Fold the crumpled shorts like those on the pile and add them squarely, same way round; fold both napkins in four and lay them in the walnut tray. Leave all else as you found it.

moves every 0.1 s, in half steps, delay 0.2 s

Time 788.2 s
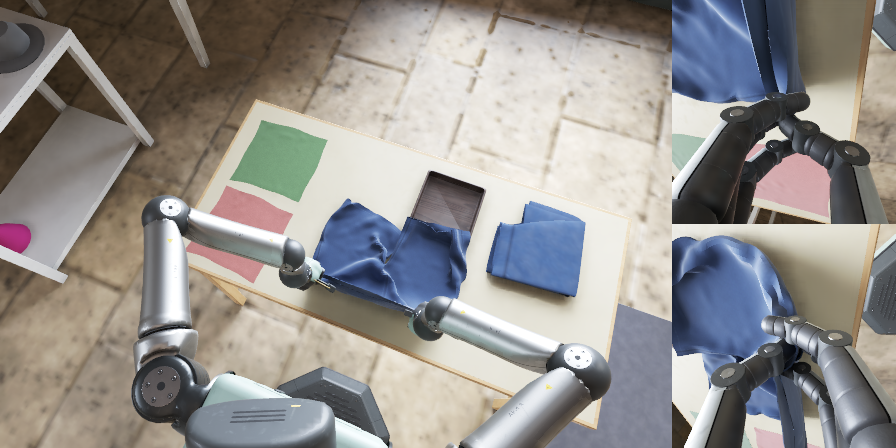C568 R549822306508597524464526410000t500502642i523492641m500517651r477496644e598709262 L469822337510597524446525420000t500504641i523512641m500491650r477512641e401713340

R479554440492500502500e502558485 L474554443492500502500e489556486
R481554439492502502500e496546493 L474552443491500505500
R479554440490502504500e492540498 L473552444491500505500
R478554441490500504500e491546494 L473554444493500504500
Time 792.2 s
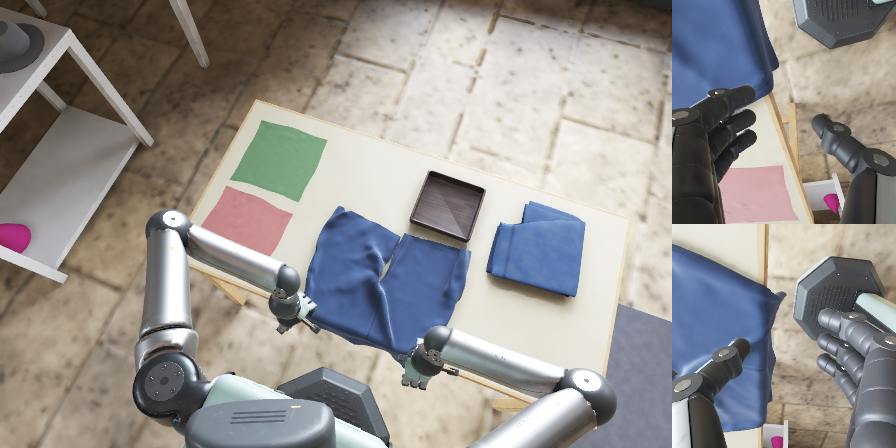C568 R543825276500600502481502402060t500460645i523538647m500538647r477538646e603718252 L458825309501600502433502426050t500534645i523467647m500467647r477467647e398725337

R500474519496492500500 L496474521498508501500
R501486509 L498488508498504501500
R501494502 L499494503
hold
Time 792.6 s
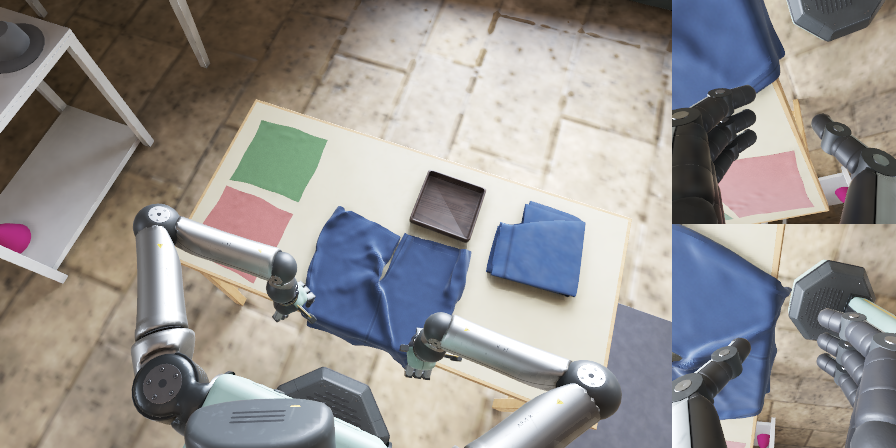C568 R543818281500600499488499401060t500460645i523538647m500538647r477538646e603711254 L457818315500600500427500431050t500534645i523467647m500467647r477467647e394718338

hold
hold
hold
R497500499
L501500497
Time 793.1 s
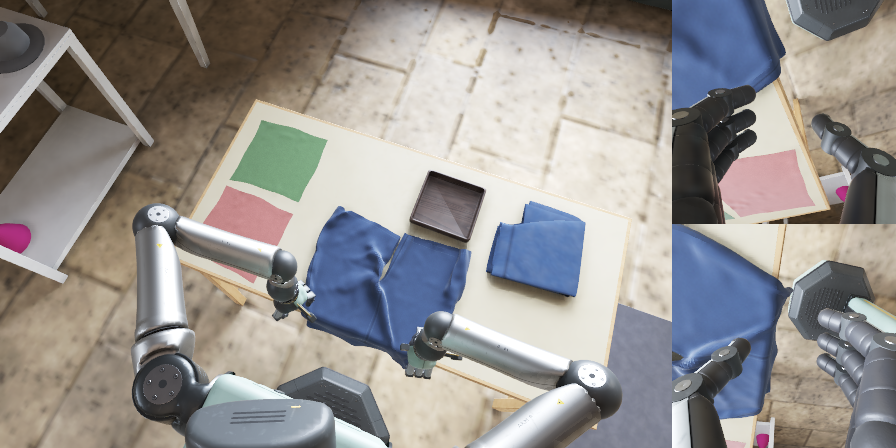C568 R543817281500600499488499401060t500460645i523538647m500538647r477538646e602710255 L457817315499600500427499432050t500534645i523467647m500467647r477467647e394717338

hold
hold
hold
B501497500
B506488500
